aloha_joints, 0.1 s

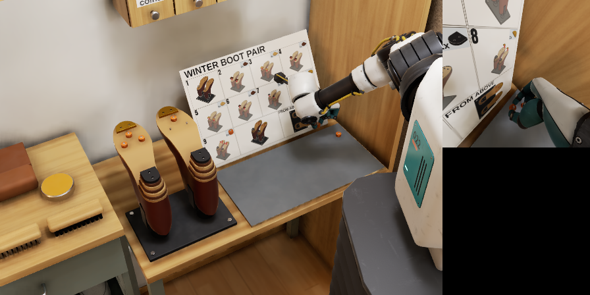R joints -34 56 70 35 -70 136, 53 -703 796, 0 0 -100, -76 -64 0, 5, tips 15 32 124, 16 59 125, 6 44 67, -10 42 59, -21 40 54. Torso joints 459. Base. Camera 368 581 1912, -1 -73 -68, -100 6 -4
[-0.588, 0.981, 1.229, 0.617, -1.229, 2.381, 0.05, 0.015, 0.032, 0.124, 0.016, 0.059, 0.125, 0.006, 0.044, 0.067, -0.010, 0.042, 0.059, -0.021, 0.040, 0.054, 0.459, 0.000, 0.000, 0.000]

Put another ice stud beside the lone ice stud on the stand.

[-0.578, 1.013, 1.378, 0.550, -1.297, 2.347, 0.00, 0.016, 0.035, 0.123, 0.016, 0.056, 0.124, 0.006, 0.044, 0.067, -0.010, 0.042, 0.059, -0.021, 0.040, 0.054, 0.459, 0.000, 0.000, 0.000]
